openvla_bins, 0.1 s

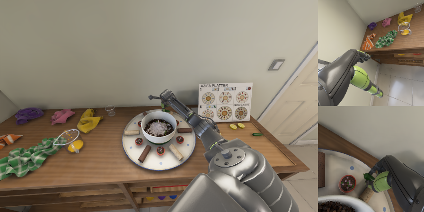R 40 31 852, 0 80 60, 9 -60 79, 6, tips 15 32 125, 16 63 126, 7 44 66, -10 41 59, -22 41 54. L -511 213 -41, 0 80 60, 64 46 -61, 96, tips 15 12 123, 21 -106 124, 4 -106 125, -13 -107 122, -28 -104 102. Base. Head -40 37. Camera 614, 0 -80 -60

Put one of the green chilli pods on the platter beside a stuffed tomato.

113 126 136 127 121 123 0 128 128 128 128 128 128 128 128 128 128 128 128 128 128 128 128 128 128 128 128 128 255 128 128 128 128 128 128 128 128 128 128 128 128 128 128 128 128 128 128 128 128
